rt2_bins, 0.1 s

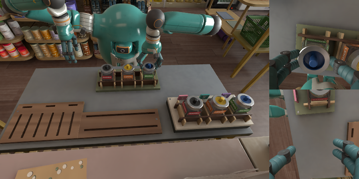R 371 -247 183, -1 1 -100, 100 -5 -1, 74, tips 0 -46 145, 12 45 147, -12 45 147. L 403 110 120, -1 2 -100, 5 -100 -2, 54, tips 0 36 145, 12 -35 146, -12 -35 146. Base. Camera 941 -35 595, -63 9 -77, 10 99 4

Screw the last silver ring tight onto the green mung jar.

0 128 128 128 128 128 128 105 128 128 128 128 128 128 128 128 128 128 128 128 128 128 88 177 128 128 128 128 128 128 128 128 128 128 128 128
